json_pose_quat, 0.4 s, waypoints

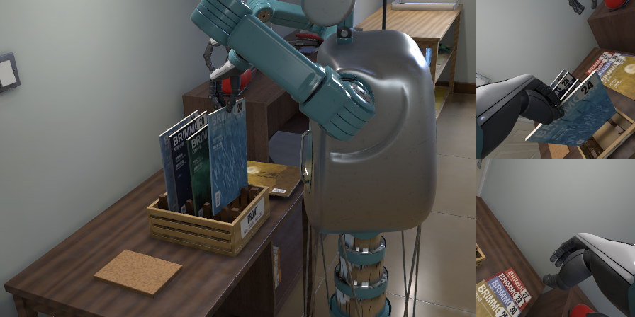R 441 -378 391, 17 -1 -99, 99 0 17, 30, tips 15 24 125, 21 69 126, 4 69 126. L 357 -61 370, 2 6 -100, -92 39 0, 0, tips 15 -41 123, 21 -56 124, 4 -55 124. Base. Camera 61 1285 842, 18 -89 -41, -98 -17 -6
{"right": {"position": [0.441, -0.378, 0.391], "rotation": [0.063, 0.705, 0.704, 0.059], "gripper": 0.030, "thumb": [0.015, 0.024, 0.125], "index": [0.021, 0.069, 0.126], "middle": [0.004, 0.069, 0.126]}, "left": {"position": [0.357, -0.061, 0.370], "rotation": [0.025, -0.552, 0.833, 0.019], "gripper": 0.000, "thumb": [0.015, -0.041, 0.123], "index": [0.021, -0.056, 0.124], "middle": [0.004, -0.055, 0.124]}, "base": [0.000, 0.000, 0.000]}

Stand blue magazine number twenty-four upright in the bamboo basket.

{"right": {"position": [0.441, -0.377, 0.391], "rotation": [0.064, 0.699, 0.710, 0.059]}, "left": {"position": [0.356, -0.062, 0.361], "rotation": [0.024, -0.553, 0.832, 0.018], "thumb": [0.015, -0.054, 0.118], "index": [0.020, -0.049, 0.121], "middle": [0.005, -0.048, 0.121]}}
